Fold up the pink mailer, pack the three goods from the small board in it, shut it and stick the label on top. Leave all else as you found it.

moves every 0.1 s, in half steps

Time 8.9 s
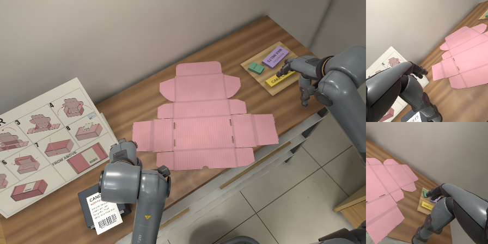C561 R569665366500600500464500593096t517487622i529606624m506607625r482607621e622675291 L455673312500600499535500406096t517513622i529394623m506393625r482393621e454695236

hold
R500496500 L500496500
R500486500e500486500 L500486500e500486500
R500472500e500470500 L500472500e501472497
R500460500e500460500 L500460500e500460500
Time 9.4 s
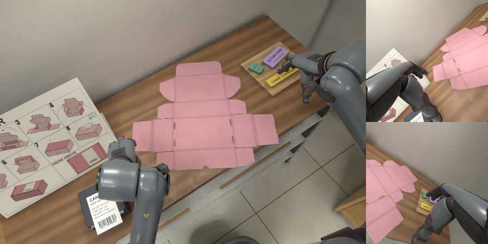C561 R569661366500600500464500593096t517487622i529606624m506607625r482607621e622672291 L455669313500600500535500406096t517513622i529394623m506393625r482393621e454692236

R501452497e500456504 L501452497e500456507
R500448500e499456506 L500448500e477450505
R500454500e499458503 L500456500e486454500
R500460500e500460500 L497460499e502460499
R500462500e500460500 L500460500e502462499
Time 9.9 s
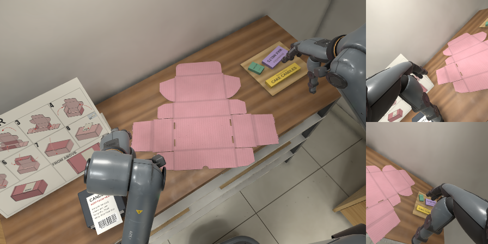C561 R569648366500600500464500593096t517487622i529606624m506607625r482607621e622660292 L455656312500600500535500406096t517513622i529394623m506393625r482393621e452680237

R500460500e500460500 L502460499e500460500
R500460500e502460499 L500460500e507462500
R499460498e502460499 L500460500e500460500
R499460498e500460500 L500460500e496458498
R500460500e500460500 L500460500e504460500
